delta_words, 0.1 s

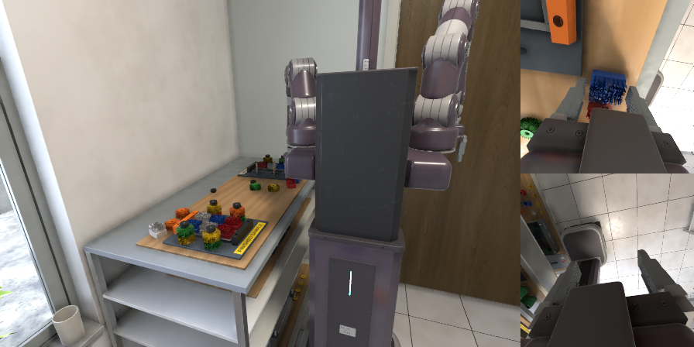R 675 303 1003, 0 100 0, 93 0 -38, 94. L 147 454 1302, 0 100 -1, 91 0 -41, 66. Base. Camera 494, -2 31 95, 100 5 0

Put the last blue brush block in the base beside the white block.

R right 0 L down 2 tipaway 0 B500500500
